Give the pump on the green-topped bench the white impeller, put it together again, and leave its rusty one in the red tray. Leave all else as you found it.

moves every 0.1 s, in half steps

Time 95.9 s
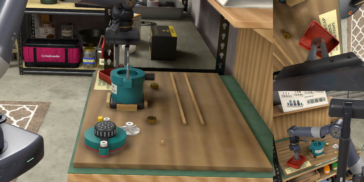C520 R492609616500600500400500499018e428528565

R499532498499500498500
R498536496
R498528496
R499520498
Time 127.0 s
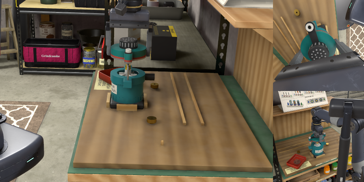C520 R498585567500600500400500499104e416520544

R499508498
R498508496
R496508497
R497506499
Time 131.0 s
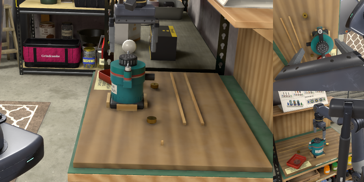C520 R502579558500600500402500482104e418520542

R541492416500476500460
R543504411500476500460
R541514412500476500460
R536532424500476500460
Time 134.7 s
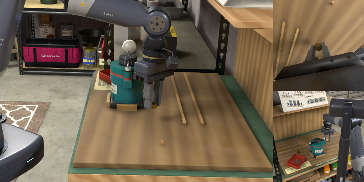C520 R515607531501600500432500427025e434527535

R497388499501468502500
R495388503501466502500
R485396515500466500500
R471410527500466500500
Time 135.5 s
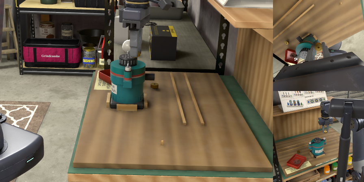C520 R501578546501600499477500403025e418520539

R464522535501478502500
R480530518502486499500
R491522505
R496506500500498500500
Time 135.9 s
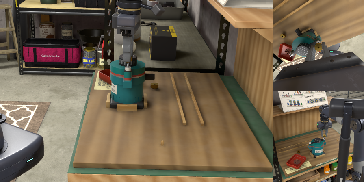C520 R497583550501600500486500401025e414519539

hold
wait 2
R499500498
R502502499
R500504500
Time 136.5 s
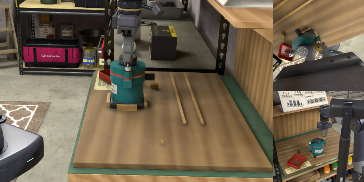C520 R498583550500600500486500401025e414519540

R499506498
R499508498
R499508498
R497506499
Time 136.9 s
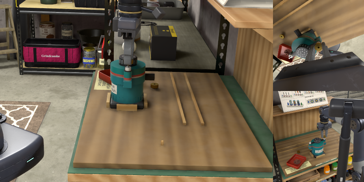C520 R498585550500600500486500401025e414519540

R497506499
hold
R497500499
hold
hold
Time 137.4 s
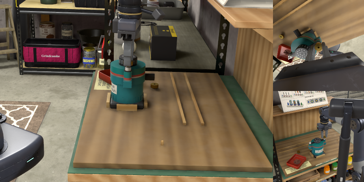C520 R498586550500600500486500401025e414519540

R497500499500546500500
R497500499500592500500
R497500499500608500500
R497500499500608500500
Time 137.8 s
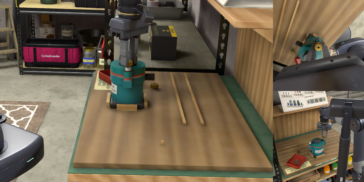C520 R498586550500600500429500429025e414519539

R497500499500608500500
R498500501500610500500
R498500501498612501500
R498500501498610501500
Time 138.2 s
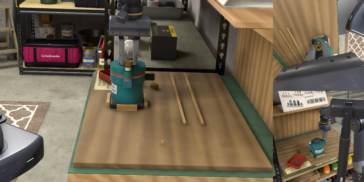C520 R498586550500600500400500494025e414519539

R498500501500610500500
R500500500499610498500
R500500500500608500500
R500500500500610500500
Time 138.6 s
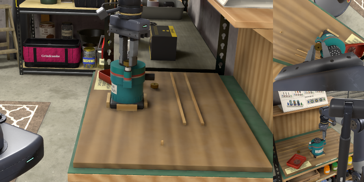C520 R498586550500600500435500576025e414519539

R500500500499610498500
R500500500499610498500
R500500500499610498500
R500500500499610498500
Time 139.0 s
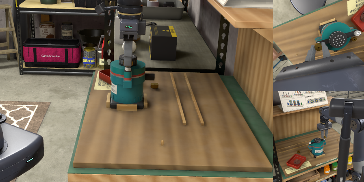C520 R498586550500600500512500599025e414519539

R500500500499610498500
R502500499500610500500
R501500497498610501500
R501500497497610499500
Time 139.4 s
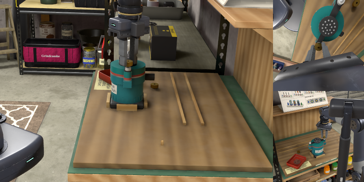C520 R498586550500600500581500559025e415519539

R499500498497610499500
R499500498499610498500
R499500498499610498500
R499500498500612500500
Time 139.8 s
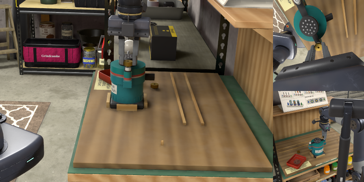C520 R498586550500600500598500480025e414519540

R499500498500610500500
R499500498497610499500
R499502498498610501500
R499502498500602500510
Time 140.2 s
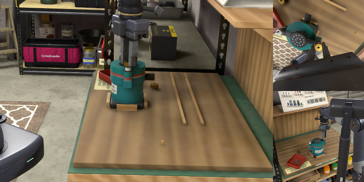C520 R498586550500600500552500415026e415519540

R499502498499564498500
hold
R497498499500504500500
hold
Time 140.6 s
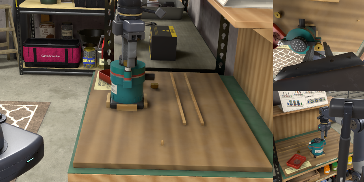C520 R498587550500600500535500406035e414519540

hold
R497498499500452500500
R497498499500406500500
R499498498500390500500
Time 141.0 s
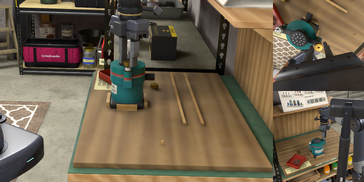C520 R498587550500600500572500431035e414519540

R499498498501392502500
R499500498501390502500
R499500498502390499500
R497498499502390499500
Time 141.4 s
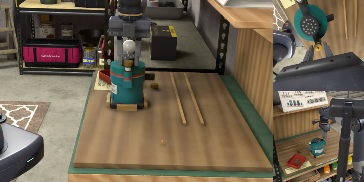C520 R498587550500600500600500506035e415519540

R497498499500390500500
R497498499501390502500
R497498499501390502500
R498498496502390499500
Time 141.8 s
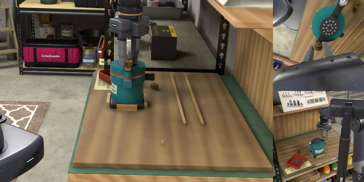C520 R498586550500600500563500578035e415519540

R499500498502390499500
R499500498500390500500
R497500499500390500500
R497498499500390500500
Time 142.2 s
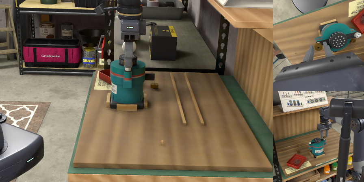C520 R498587550500600500485500599035e414519539

R497498499500388500500
R499498498501390502500
R499498498501392502500
R499500498500390500500
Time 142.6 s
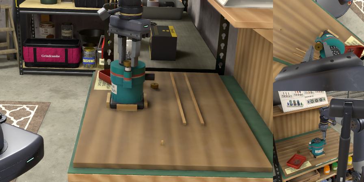C520 R498586550500600500423500564035e415519539

R497498499502390499500
R497498499502390499500
R499498498500390500500
R499498498500390500500
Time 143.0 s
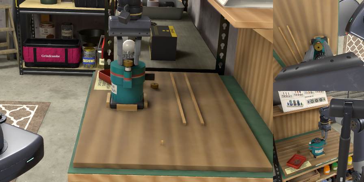C520 R498586550500600500403500477035e414519539

R497500499500390500500
R497500499500390500500
R497498499500390500500
R499498498503390501500
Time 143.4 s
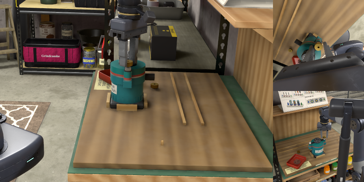C520 R498586550500600500451500413035e414519540

R499498498503398501500
R499500498500436500500
hold
R497498499500496500500
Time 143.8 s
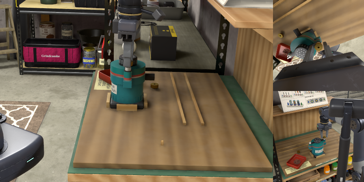C520 R498586550500600500488500401035e415519540

R497498499500500500483
hold
hold
hold
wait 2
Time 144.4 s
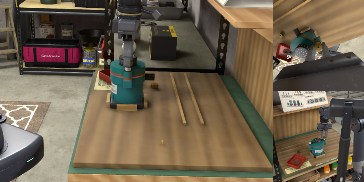C520 R498586550500600500488500401025e414519540

R499498498500546500490
R499498498499592498500
R499498498499610498500
R499498498499610498500
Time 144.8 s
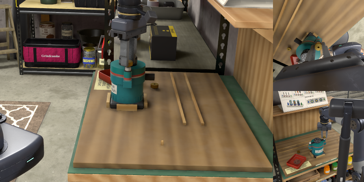C520 R498586550500600500439500421025e414519540

R499498498500610500500
R499498498500610500500
R499500498499610498500
R499500498497610499500
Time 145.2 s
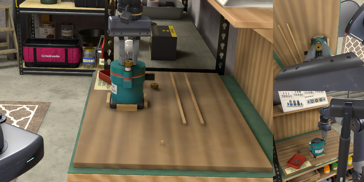C520 R498586550500600501400500492025e414519539

R499500498498608501500
R497500499500612500500
R497500499499612498500
R497500499500610500500
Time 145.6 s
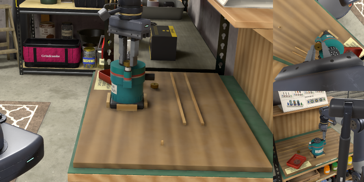C520 R498586550500600500426500568025e414519539

R497500499500610500500
R497500499498612501500
R497500499498612501500
R497500499497610499500
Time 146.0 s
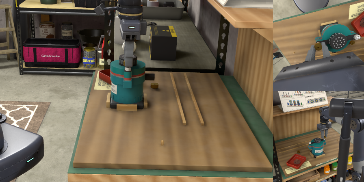C520 R498586550500600501501499600025e415519539

R497500499497610499500
R497500499500610500500
R497500499500610500500
R497500499500610500500
